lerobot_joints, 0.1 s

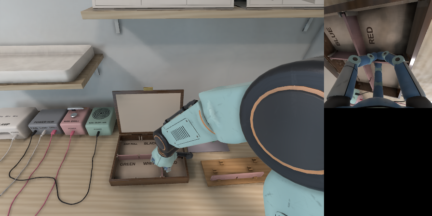R joints -20 14 120 -15 22 -107, 418 148 811, 23 5 -97, -73 66 -14, 1, tips 0 -8 145, 6 0 145, -8 6 147. Torso joints 146. Base. Head -8 39. Camera 68 198 1407, 76 -11 -64, -14 -99 0
{"j1.pos": -19.8, "j2.pos": 13.9, "j3.pos": 120.3, "j4.pos": -14.7, "j5.pos": 22.1, "j6.pos": -106.7, "grip.pos": 0, "thumb_x.pos": 0.0, "thumb_y.pos": -8.4, "thumb_z.pos": 145.0, "index_x.pos": 6.3, "index_y.pos": -0.1, "index_z.pos": 145.0, "middle_x.pos": -8.3, "middle_y.pos": 5.8, "middle_z.pos": 146.6, "t1.pos": 146.2, "forward.pos": 0.0, "left.pos": 0.0, "turn_left.pos": 0.0, "pan.pos": -7.9, "tilt.pos": 39.5}

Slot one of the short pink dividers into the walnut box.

{"j1.pos": -19.9, "j2.pos": 14.1, "j3.pos": 120.6, "j4.pos": -16.0, "j5.pos": 21.3, "j6.pos": -105.4, "grip.pos": 8, "thumb_x.pos": 0.0, "thumb_y.pos": 6.8, "thumb_z.pos": 135.7, "index_x.pos": -14.7, "index_y.pos": -8.9, "index_z.pos": 129.0, "middle_x.pos": 14.7, "middle_y.pos": -9.1, "middle_z.pos": 128.7, "t1.pos": 146.2, "forward.pos": 0.1, "left.pos": 0.0, "turn_left.pos": 0.0, "pan.pos": -7.9, "tilt.pos": 39.4}
